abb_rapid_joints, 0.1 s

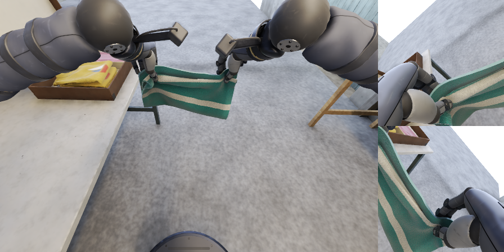R joints 96 44 -70 120 64 -82 54, 523 -104 242, 21 2 -98, 92 34 20, 1, tips 14 43 124, 24 58 125, 9 60 124, -10 43 56, -22 42 51. L joints 96 37 -71 119 56 -97 74, 531 101 243, 21 -1 -98, -98 0 -21, 2, tips 21 -41 124, 19 -60 126, 3 -55 126, -13 -51 122, -28 -53 110. Torso joints 557. Base. Head 0 49. Camera 128 0 486, 66 0 -75, 0 -100 0
T_ROB_R: MoveAbsJ [95.9,44.2,-70.4,120.0,64.0,-82.5,53.8], vmax, fine, tool0;
T_ROB_R: g_MoveTo 1.0;
T_ROB_R: Set_thumb [14.1,43.2,123.9];
T_ROB_R: Set_index [23.7,58.3,125.0];
T_ROB_R: Set_middle [9.1,60.1,124.0];
T_ROB_R: Set_ring [-9.9,43.2,55.6];
T_ROB_R: Set_little [-21.8,41.8,50.8];
T_ROB_L: MoveAbsJ [96.1,37.3,-70.9,118.7,56.5,-96.7,73.9], vmax, fine, tool0;
T_ROB_L: g_MoveTo 1.6;
T_ROB_L: Set_thumb [20.6,-41.2,123.8];
T_ROB_L: Set_index [18.5,-60.3,125.9];
T_ROB_L: Set_middle [2.6,-55.4,126.0];
T_ROB_L: Set_ring [-13.0,-51.0,122.1];
T_ROB_L: Set_little [-27.7,-52.5,109.6];
Set_torso [557.2];
Set_base [0.0,0.0,0.0];
Set_head [-0.1,48.7];

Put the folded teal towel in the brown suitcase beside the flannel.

T_ROB_R: MoveAbsJ [95.9,44.2,-70.4,119.9,64.0,-82.5,53.6], vmax, fine, tool0;
T_ROB_R: g_MoveTo 0.0;
T_ROB_R: Set_thumb [21.2,82.2,100.1];
T_ROB_R: Set_index [19.9,38.5,116.1];
T_ROB_R: Set_middle [4.9,44.1,116.3];
T_ROB_R: Set_ring [-10.3,42.8,55.7];
T_ROB_R: Set_little [-21.4,41.8,50.8];
T_ROB_L: MoveAbsJ [96.1,37.3,-70.9,118.5,56.5,-96.6,73.8], vmax, fine, tool0;
T_ROB_L: g_MoveTo 0.0;
T_ROB_L: Set_thumb [21.1,-78.9,100.9];
T_ROB_L: Set_index [20.1,-35.8,115.5];
T_ROB_L: Set_middle [4.6,-42.8,119.1];
T_ROB_L: Set_ring [-13.0,-50.8,122.0];
T_ROB_L: Set_little [-27.6,-52.5,109.6];
Set_base [54.7,0.0,0.0];
